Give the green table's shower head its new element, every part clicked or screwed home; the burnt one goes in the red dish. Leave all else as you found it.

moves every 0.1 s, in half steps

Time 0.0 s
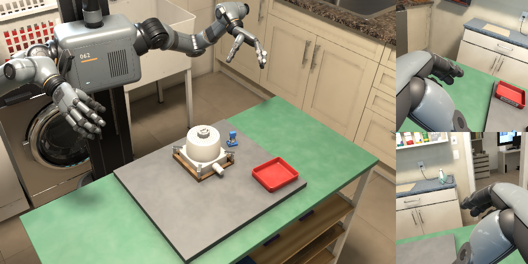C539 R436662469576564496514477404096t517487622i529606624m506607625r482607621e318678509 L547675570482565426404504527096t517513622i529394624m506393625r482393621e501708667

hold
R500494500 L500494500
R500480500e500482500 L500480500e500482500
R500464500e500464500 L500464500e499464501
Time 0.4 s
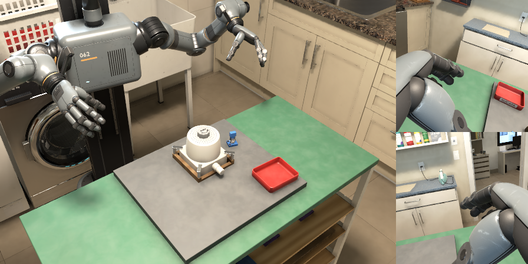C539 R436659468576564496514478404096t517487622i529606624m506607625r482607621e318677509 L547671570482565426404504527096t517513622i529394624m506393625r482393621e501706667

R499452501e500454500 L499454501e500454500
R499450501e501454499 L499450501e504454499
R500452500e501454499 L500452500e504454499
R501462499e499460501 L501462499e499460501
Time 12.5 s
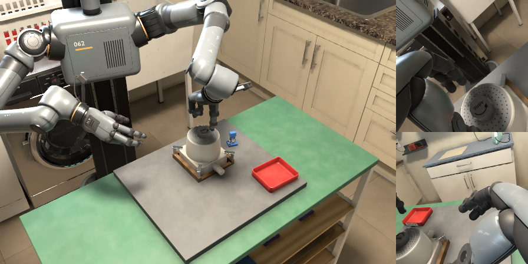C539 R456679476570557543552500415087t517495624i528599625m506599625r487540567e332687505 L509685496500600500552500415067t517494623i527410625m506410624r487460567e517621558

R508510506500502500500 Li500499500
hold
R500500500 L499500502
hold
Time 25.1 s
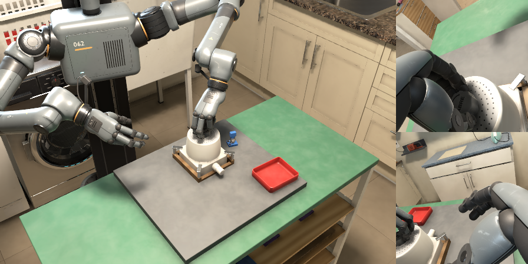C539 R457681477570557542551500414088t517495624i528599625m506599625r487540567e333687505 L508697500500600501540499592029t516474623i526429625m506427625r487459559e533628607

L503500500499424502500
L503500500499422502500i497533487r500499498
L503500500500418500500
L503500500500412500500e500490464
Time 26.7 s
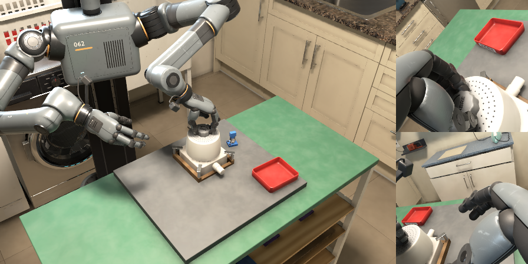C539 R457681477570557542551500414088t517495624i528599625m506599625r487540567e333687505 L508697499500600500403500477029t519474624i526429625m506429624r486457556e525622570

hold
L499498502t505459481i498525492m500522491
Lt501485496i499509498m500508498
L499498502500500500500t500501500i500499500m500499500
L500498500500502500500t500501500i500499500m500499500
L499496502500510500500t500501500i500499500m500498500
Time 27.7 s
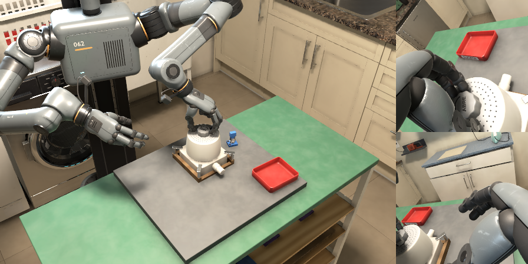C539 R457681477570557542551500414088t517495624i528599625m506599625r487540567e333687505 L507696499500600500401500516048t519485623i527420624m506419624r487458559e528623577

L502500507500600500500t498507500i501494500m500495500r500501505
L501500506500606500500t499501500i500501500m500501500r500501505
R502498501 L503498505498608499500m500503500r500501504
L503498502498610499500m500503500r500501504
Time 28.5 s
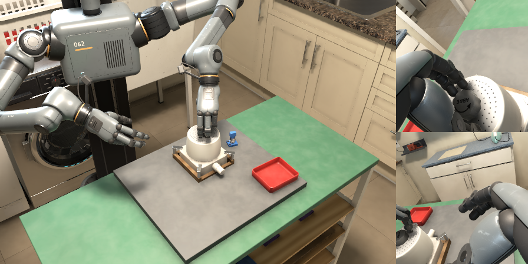C539 R457681477570557542551500414088t517495624i528599625m506599625r487540567e333687505 L508696501500600501507499600052t517488623i527419625m506419625r487460567e533629610

L504498498498578499500
L504498498498576499500
L503500500500578500500
L501500498501584498500e506506448
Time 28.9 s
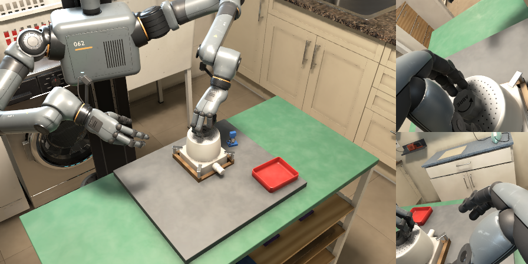C539 R457681477570557542551500414088t517495624i528599625m506599625r487540567e333687505 L509696500500600500560500580052t517488623i527419625m506419625r487460567e533627606

L500500497500592500500
L498500499500600500500
L498500499500606500500
L498500499501608498500
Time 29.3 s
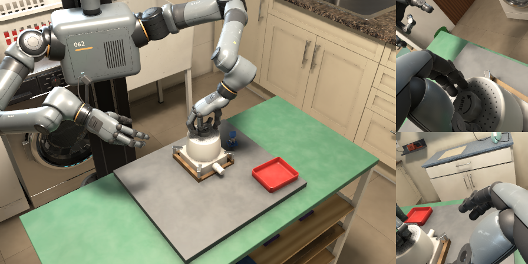C539 R457681477570557542551500414088t517495624i528599625m506599625r487540567e333687505 L509696500499600499598501518052t517488623i527419625m506419625r487460567e534630590

L500502497502610497500
L500502497502610497500e474516400
L498502499502610497500
L498500499502606497500e466506424
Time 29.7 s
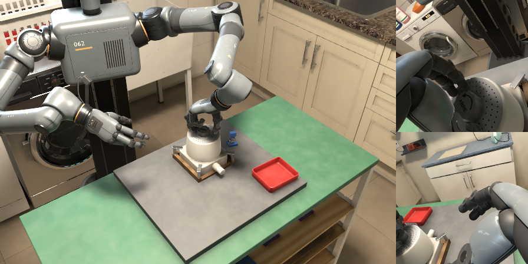C539 R457681477570557542551500414088t517495624i528599625m506599625r487540567e333687505 L509696499499600499581500442052t517488623i527419625m506419625r487460567e529634570

L500502500501598496500e467498438
L500502500501574496500
L499504502502548497500
L500502503501524498500
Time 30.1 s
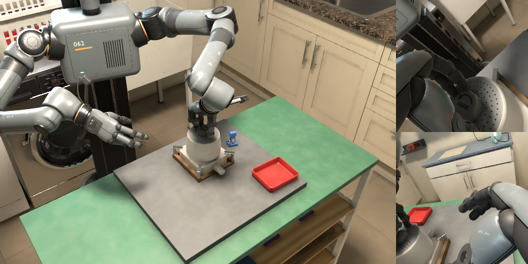C539 R457681477570557542551500414088t517495624i528599625m506599625r487540567e333687505 L508696499499600500545500411052t517488623i527419625m506419625r487460567e524634561

L502500501
hold
hold
L500502500t499497500i500503500m500503500
L502504501t499495500i500505500m500505500
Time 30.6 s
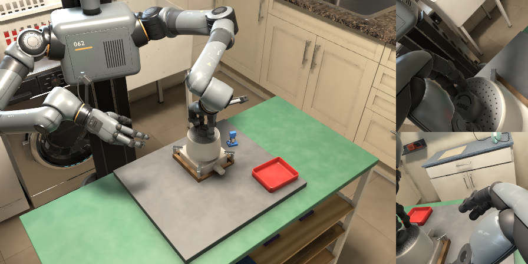C539 R457681477570557542551500414088t517495624i528599625m506599625r487540567e333687505 L509696499499600500544500410052t517487623i527419625m506419625r487460567e524634560

R500500500 L502506501m500505500
Lt500496500i500505500m500505500
L500502500t500496500i500505500m500505500
Li500505500m500505500
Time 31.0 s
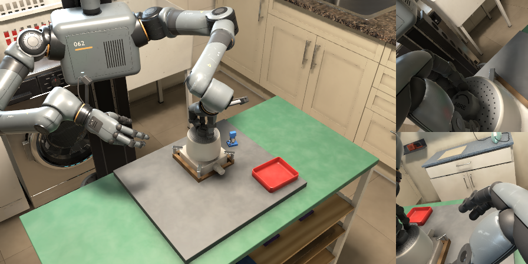C539 R457681477570557542551500414088t517495624i528599625m506599625r487540567e333687505 L509697499500600500544500410040t517482623i526425625m506425625r487460567e524634560

Lt500496500i500505500m500501500
Lt500497500i500499500m500499500
L500502500500490500500t500496500i500499500m500499500
L500500500500474500500
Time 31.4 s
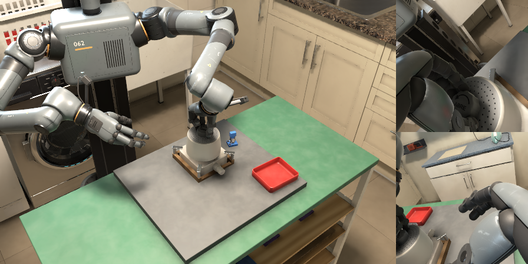C539 R457681477570557542551500414088t517495624i528599625m506599625r487540567e333687505 L509697499500600500547500412036t517479623i526426625m506426625r487460567e525634561

L502500501500450500500t500496500e511494522
L503500502500428500500t502483496i499510498m500510497r500500499
L502498504499414502500t504468489i499519496m500518494r500500497
L502498504500406503500t507455478i498526491m500525489e527488565
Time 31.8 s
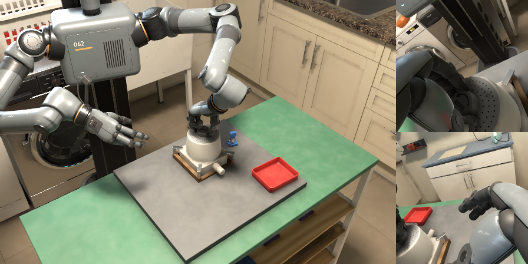C539 R457681477570557542551500414088t517495624i528599625m506599625r487540567e333687505 L509697499500600500582499443031t516475623i526428624m506427624r487460566e528634568

L502498504500402503500t508452474i498528490m500526488r500500497
L502498504499402502500t509450472i498529490m500527488r500500497
L501498506499402502500t509451472r500500497e519482592
L499498504499402502500i498529489r500500497
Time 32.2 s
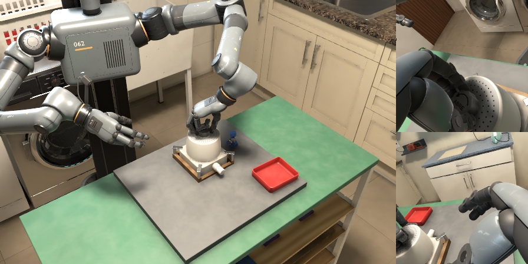C539 R457681477570557542551500414088t517495624i528599625m506599625r487540567e333687505 L509697500500600500599500512029t515473623i526428625m506427624r487460562e533630585

L500498503499402502500m500528487r500500497
L500498503499402502500
L500498503500408500500r500499497
L500500503500418500500
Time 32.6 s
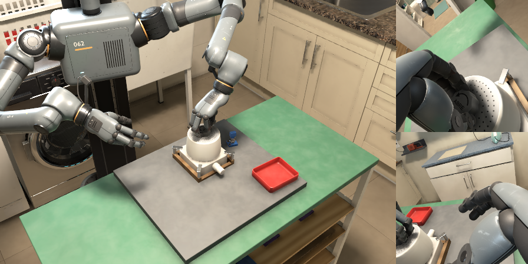C539 R457681477570557542551500414088t517495624i528599625m506599625r487540567e333687505 L509697500500600501567500574029t515473623i526428625m506427624r487459559e534628602

L500500503498422499500
L500500503498424499500
L500498503499424502500r500499499
L500498503499422502500
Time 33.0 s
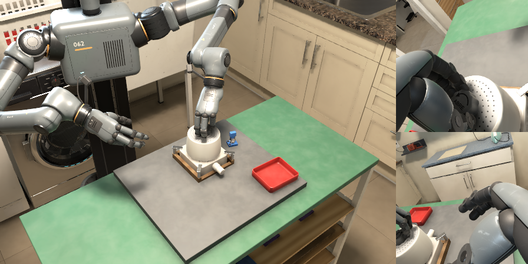C539 R457681477570557542551500414088t517495624i528599625m506599625r487540567e333687505 L508697500499600500517500599029t515473623i526428625m506427624r487458557e534629610

R502500501 L499498502498420499500
L499498502500416497500e502494471
L499498502500408500500
L500498500500404500500
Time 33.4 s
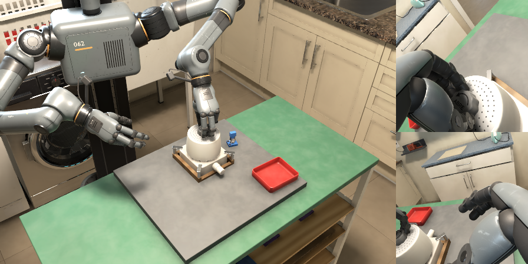C539 R457681477570557542551500414088t517495624i528599625m506599625r487540567e333687505 L508697500499600500456499590029t516473623i526428625m506427624r486458556e534629605

L500498500500402500500e494484414
L500498500501400498500
R499498502 L500498500501402498500
L500498500500402500500
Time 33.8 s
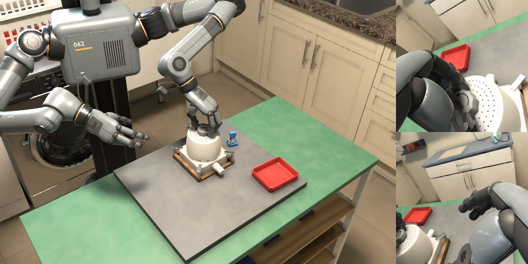C539 R457681477570557542551500414088t517495624i528599625m506599625r487540567e333687505 L507697499499600500407499538029t516473623i526428625m506427624r486458556e532626585

L500498500500402500500e469488411
L500498500502406501500
L500498500502412501500
L500498500500428500500e470486451
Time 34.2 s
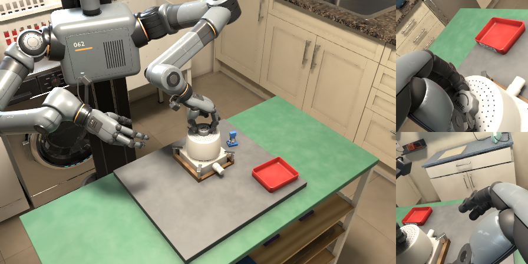C539 R457681477570557542551500414088t517495624i528599625m506599625r487540567e333687505 L508696499499600500405499469029t516473623i526428625m506427624r486458556e526625569

L500498500500452500500e471472469
L500498500500474500500
hold
hold
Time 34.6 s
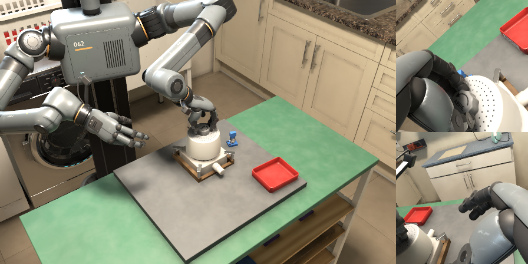C539 R457681477570557542551500414088t517495624i528599625m506599625r487540567e333687505 L508696499500600500415500447029t516473623i526428625m506427624r486458556e522622564

hold
L499496502e494488501
L499488502e490480503
L499476502e488472506
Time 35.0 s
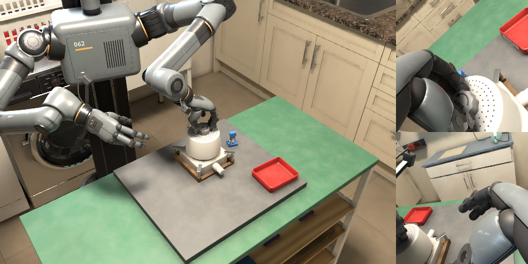C539 R457681477570557542551500414088t517495624i528599625m506599625r487540567e333687505 L508695499500600500415500448029t516473623i526428625m506427624r486458556e521619565

L502460501e484462510
L508436506e480446522
L519418515t510452472e484446539
L545420533500502500500e510468562
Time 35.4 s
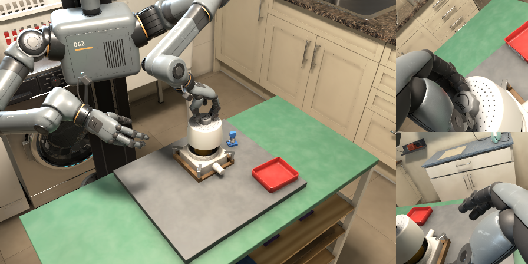C539 R457681477570557542551500414088t517495624i528599625m506599625r487540567e333687505 L510683500500600500415500448029t516473623i526428624m506427624r486458556e517610569

L571440552500504500500e532492579
L590476564500504500500e541512586
R504500501 L598506570501504498500e541528589
L595528568501504498500
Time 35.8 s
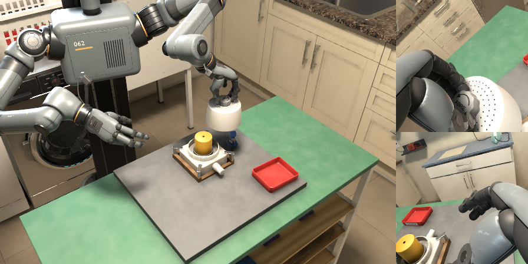C539 R457681477570557542551500414088t517495624i528599625m506599625r487540567e333687505 L527676513500600499413499450029t517473623i526428625m506428624r486458556e525611588

R498500499 L590540564501504498500
L587550561501504498500
L585556560501504498500
L584562559500504500500
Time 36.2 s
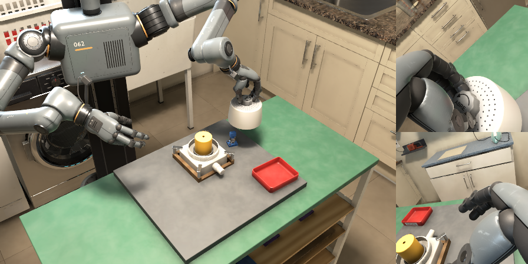C539 R457681477570557542551500414088t517495624i528599625m506599625r487540567e333687505 L546686526500600500412500453029t517473623i526428625m506428624r486458556e531621604

L580566556500504500500
L576572555
L571576552501502498500
L560576543500502497500
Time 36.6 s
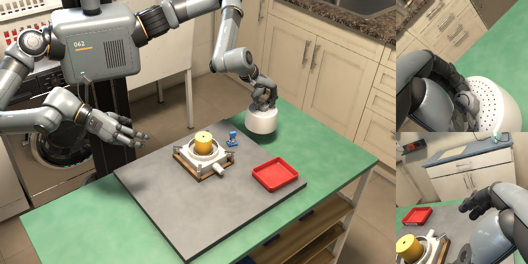C539 R457681477570557542551500414088t517495624i528599625m506599625r487540567e333687505 L563702538499600501411500455029t517473623i526428625m506428624r486458556e532629615

L545572531
L526556516498502499500
L509538505
L500522500
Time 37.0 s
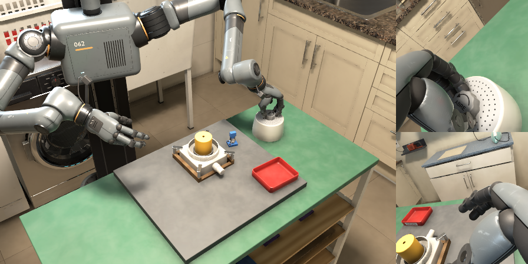C539 R457681477570557542551500414088t517495624i528599625m506599625r487540567e333687505 L569714543500600501410500457029t517473623i526428625m506428624r486458556e533631615

L498512499
hold
hold
hold
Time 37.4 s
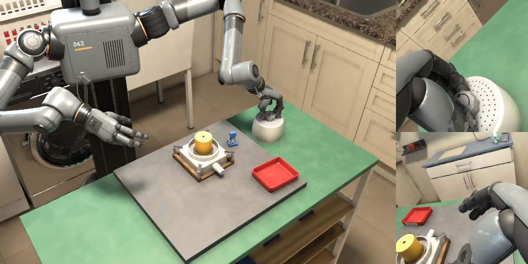C539 R457681477570557542551500414088t517495624i528599625m506599625r487540567e333687505 L569715542500600500410500457029t517474623i526428624m506428624r486458556e533631615

R515504504 Lt504472490i499516496m500514495
R529508508 Lt500499500i500501500m500501500
R552514515 L500508503t500501500i500499500m500499500
R572520522 L500504503t500501500i500498500m500498500
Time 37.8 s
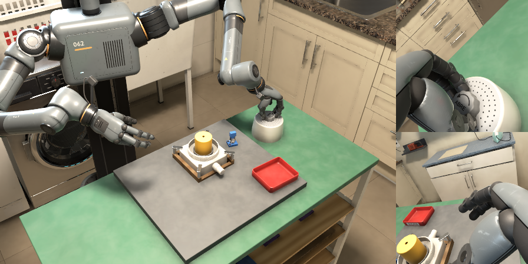C539 R462682479570557542551500414088t517495624i528599625m506599625r487540567e337688503 L569715542500600500410500457033t517476623i526427625m506427624r486458556e533631615

R584524526 L502492501t500501500i500498500m500498500
R587524529 L502474497t500501500i500498500m500498500
R584524529 L508454473t500511500i501492500m500492500r500501504e503498487
R582526529 L516444448t500513500i501490500m500489500r500502506
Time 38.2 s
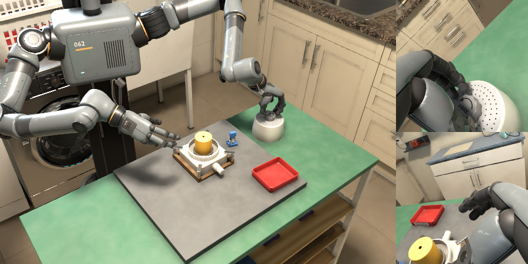C539 R481688485570557542552500414088t517495624i528599625m506599625r487540567e351689500 L570710541500600500410500457039t516479623i526424625m506423624r487458557e533631615

R574532529500502500500e566514501 L523456429t500510500i501493500m500492500r500503507
R566534527e556516506 L528470420i500498500m500498500r500501506
R545526521 L521482438i500501500m500502500r500500504
R524518514 L511488463497500500500r500499503
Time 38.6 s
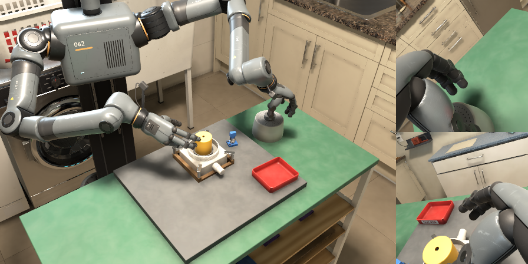C539 R494694490570557542551500414088t517495624i528599625m506599625r487540567e363692500 L575703527500600501410500457056t516488623i527417625m506416624r487460564e534628601

R508508509 L504492485i500501500
L501496498498500499500r500500501
hold
hold
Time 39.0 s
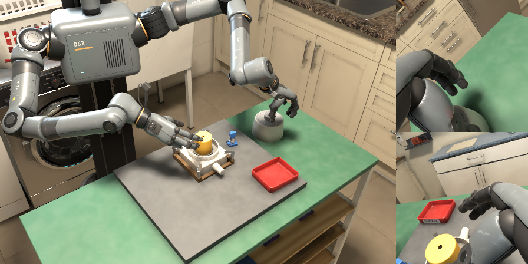C539 R496695491571557542551500414088t517495624i528599625m506599625r487540567e364692500 L576702524500600500410499456055t516489623i527418625m506417624r487460567e534628600

hold
R500500500
R503504502t500505500i500495500m500495500
R506510505
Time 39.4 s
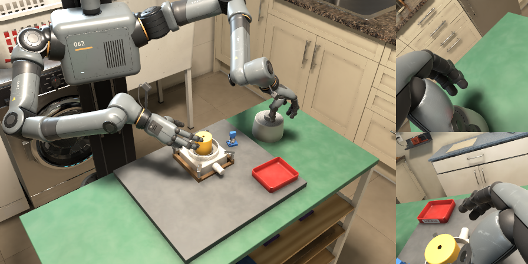C539 R496696491571557542551500414086t517496624i528598625m506598625r487540567e364692501 L576702524500600499410500456055t516489623i527418625m506417624r487460567e534628600

R513520510t500505500i500495500m500495500
R520530513t500505500i500496500m500495500
R522534515t500505500i500495500m500495500
R523532516t500505500m500495500
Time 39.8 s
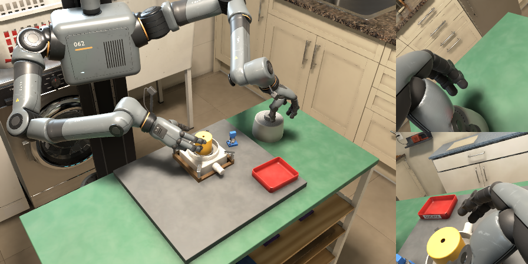C539 R500701494570557542551500414072t517502624i528591625m506591625r487540567e367694502 L576702524500600500410500456055t516489623i527418625m506417624r487460567e534628600

R522526515t500505500i500495500m500495500
R520522513t500505500i500495500m500495500
R517518511t500504500i500495500m500495500
R515514510t500504500i500495500m500495500
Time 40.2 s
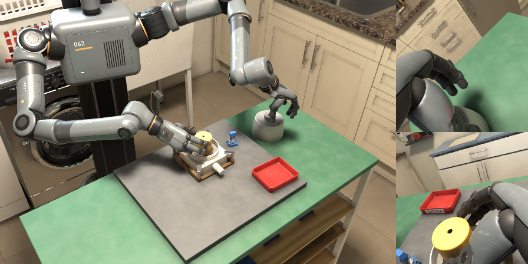C539 R504707497570557542551500414061t517508624i527585625m506586625r487540567e371696504 L576702524500600499410500456055t516489623i527418625m506417624r487460567e534628600

R512510507t500504500i500495500m500495500
R509508505t500504500i500501500m500495500
Rt500504500i500501500m500501500
Rt500504500m500501500
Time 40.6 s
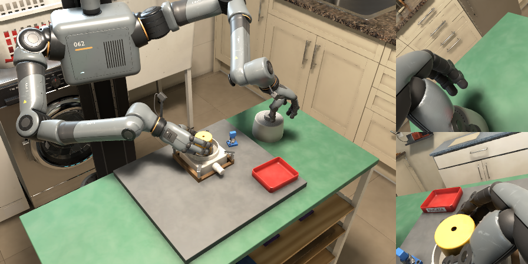C539 R506708498571557542551500414055t517512624i527584625m506582625r487540567e372696504 L576702524500600500410500456055t516489623i527418625m506417624r487460567e534628600

R500500503t500499500
Rt501520497i499489499m500488498r500500498
Rt503541488i498478497m500477494r500500497
Rt506555476i498469494m500469490
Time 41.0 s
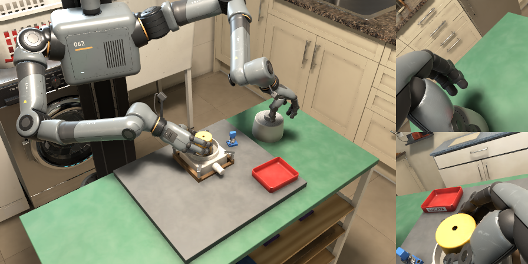C539 R507708498570557542551500414050t517515623i527582625m506582624r487540566e373696504 L576702524500600500410500456055t516489623i527418625m506417624r487460567e534628600

Ri498471494r500500497 Le505516504
Rt507556474i497469493m500468489r500500497 Le508526506
Rt507555474r500500497 Le507524508
Rr500500497 Le506522505
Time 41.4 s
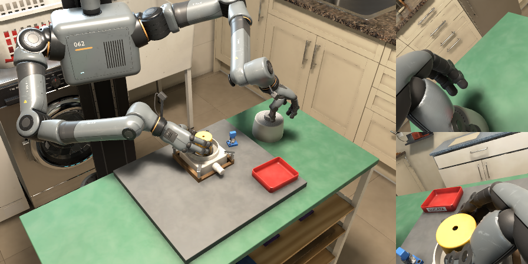C539 R507708498570557542551500414048t517517624i527581625m506581624r487540562e373696504 L576702524500600500410499456055t516489623i527418625m506417624r487460567e535632601

Rr500500497
Le505518504
Rt507555473r500501497 Le505522507
Le505522504
